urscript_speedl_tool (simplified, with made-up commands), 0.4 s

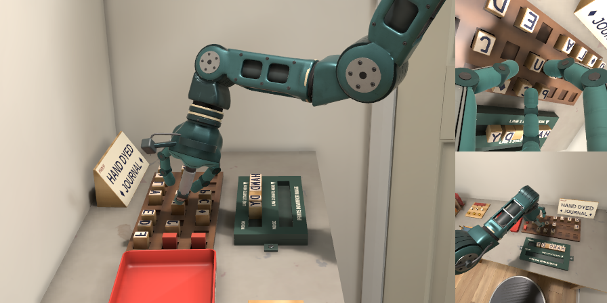R -98 519 1118, -29 89 35, 10 -33 94, 35, tips 0 -26 153, 22 13 153, -23 13 153. Camera 601, -1 37 93, 100 3 0

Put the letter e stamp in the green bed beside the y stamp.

speedl(in_tool([0.088, -0.029, 0.031, -0.40, -0.30, 1.43]), a=5)
rq_move(195)
set_thumb([0.000, 0.000, 0.000])
set_index([0.000, 0.000, 0.000])
set_middle([0.000, 0.000, 0.000])
